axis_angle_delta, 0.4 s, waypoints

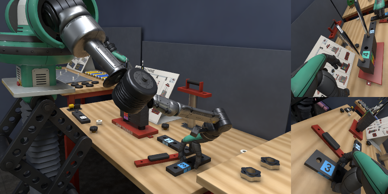R 403 -370 17, -2 0 -100, -1 100 0, 48, tips 15 16 124, 23 79 125, 6 79 125, -10 40 66, -21 39 60. L 462 223 250, 0 0 -100, -72 70 0, 65, tips 15 -7 125, 24 -87 125, 7 -86 126, -10 -40 66, -21 -39 60. Base. Camera -227 -940 483, 57 78 -25, 81 -59 2

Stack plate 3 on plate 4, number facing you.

right position: 0.0 -0.1 -0.2; rotation: -0.96 -0.22 -0.16 0.1; gripper: 3.1; thumb: 0.1 1.5 -0.2; index: 0.0 -0.6 0.0; middle: 0.0 -0.6 -0.1; ring: 0.0 0.1 0.0; little: 0.0 0.0 -0.2
left position: 0.0 -0.1 0.0; gripper: 6.5; thumb: 0.0 0.0 0.0; index: 0.0 0.0 0.0; middle: 0.0 0.0 0.0; ring: 0.0 0.0 -0.1; little: 0.0 0.0 0.0
base: 0.0 0.0 0.0
